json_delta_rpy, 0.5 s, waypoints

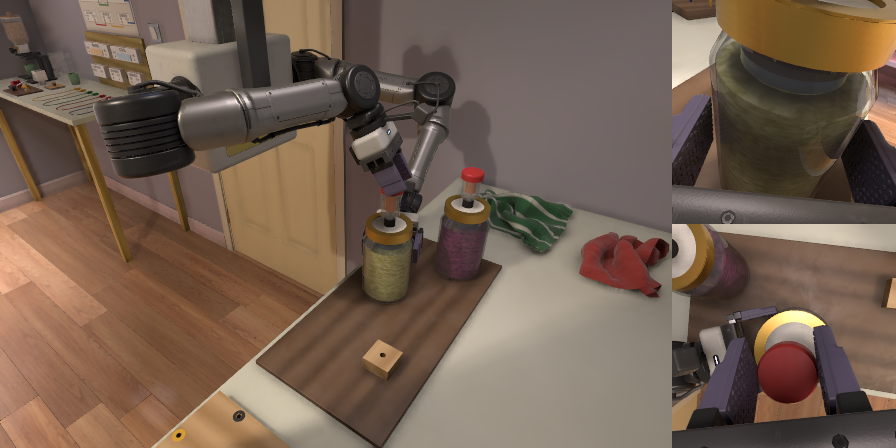R 537 -82 266, 48 15 -87, 29 -96 0, 42. L 517 -58 94, 35 -93 -9, -94 -35 0, 94. Base. Camera 856 -674 595, -52 67 -53, 80 60 -2

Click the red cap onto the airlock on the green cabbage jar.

{"right": {"position": {"x": -2.5, "y": -0.6, "z": -18.7}, "rotation": {"roll": -0.3, "pitch": 0.2, "yaw": 0.0}, "grip": 0.34}, "left": {"position": {"x": 0.0, "y": -0.2, "z": 0.0}}, "base": {"forward": -0.1, "left": 0.0, "turn_left": 0.0}}
